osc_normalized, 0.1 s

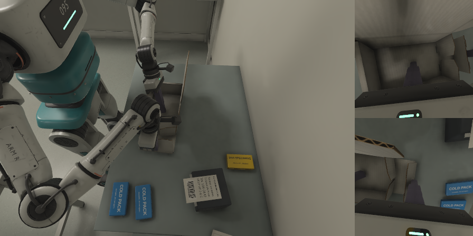R 380 -234 48, 0 0 -100, -10 -99 0, 0. L 395 -34 17, 21 -38 -90, -14 -93 35, 0. Base. Camera 474 -518 703, -1 54 -84, 100 3 0

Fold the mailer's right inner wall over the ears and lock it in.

[-0.006, -0.036, -0.057, 0.000, 0.000, 0.000, 1.00, 0.000, 0.000, 0.000, 0.000, 0.000, 0.000, 1.00, 0.000, 0.000, 0.000]
